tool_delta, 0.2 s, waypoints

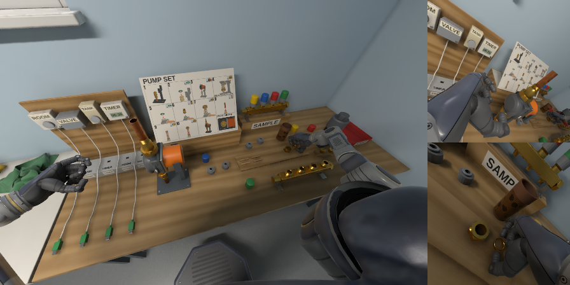R 478 661 536, 0 100 0, -35 0 94, 21, tips 16 22 106, 17 72 107, 6 44 74, -10 40 66, -22 39 59. L -374 387 219, 90 30 31, 33 0 -94, 30, tips 16 -16 107, 16 -78 107, 6 -44 74, -10 -40 66, -22 -39 59. Base. Head -14 49. Camera 667, 0 75 66, 100 0 0

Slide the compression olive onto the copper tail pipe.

R500500500500500500493t501505500i501495500m500500501r500500500l500500499 L500500500500500500501t500500500i500500500m500500500r500500500l500500500 B500500500
